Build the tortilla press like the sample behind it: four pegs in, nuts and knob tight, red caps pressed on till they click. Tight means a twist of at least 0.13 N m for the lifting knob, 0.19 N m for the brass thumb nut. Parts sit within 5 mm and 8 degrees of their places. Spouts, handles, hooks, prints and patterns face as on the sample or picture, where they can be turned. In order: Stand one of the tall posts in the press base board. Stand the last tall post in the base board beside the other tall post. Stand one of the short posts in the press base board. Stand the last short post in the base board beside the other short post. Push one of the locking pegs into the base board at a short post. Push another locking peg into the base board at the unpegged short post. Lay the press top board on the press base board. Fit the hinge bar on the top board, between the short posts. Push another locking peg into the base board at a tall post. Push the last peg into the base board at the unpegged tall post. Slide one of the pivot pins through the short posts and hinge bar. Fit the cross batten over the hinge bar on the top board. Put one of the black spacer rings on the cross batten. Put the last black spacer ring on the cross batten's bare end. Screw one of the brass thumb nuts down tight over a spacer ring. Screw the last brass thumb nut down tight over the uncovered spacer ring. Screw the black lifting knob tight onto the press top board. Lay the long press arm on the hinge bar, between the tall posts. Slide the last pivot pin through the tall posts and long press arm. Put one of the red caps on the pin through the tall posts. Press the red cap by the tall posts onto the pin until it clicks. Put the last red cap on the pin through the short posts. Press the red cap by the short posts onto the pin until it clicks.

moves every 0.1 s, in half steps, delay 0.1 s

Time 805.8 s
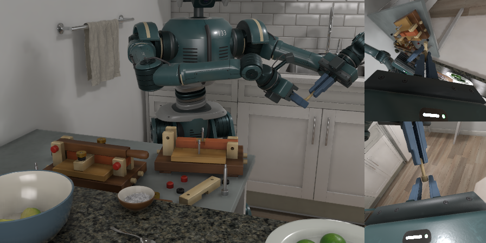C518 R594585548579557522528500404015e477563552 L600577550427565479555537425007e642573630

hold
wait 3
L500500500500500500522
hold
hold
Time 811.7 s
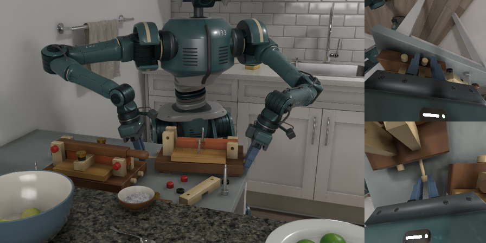C518 R469632553526596497486501401013e394557593 L551632542462592505486499401029e612587602

R512500499
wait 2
L497500500
hold
R509500498
R513500497
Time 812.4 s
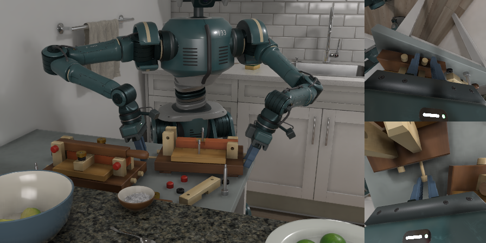C518 R470632553526597498486501401013e394557592 L551632542462592505486499401029e612587602

R520500497
R525500496 L496500501
R528500496e511500479
R528500496
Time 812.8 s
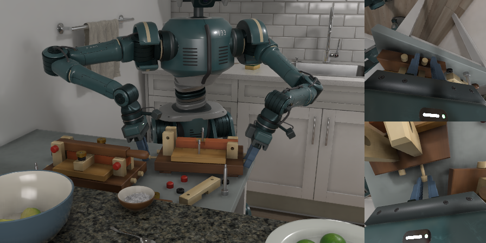C518 R473632553526597498486501401013e396558590 L551632542462592505486499401029e612587602

R528500496
R526500497
R526500497 L496500501500500503500
R523500497499500496500 L493500501501500504500
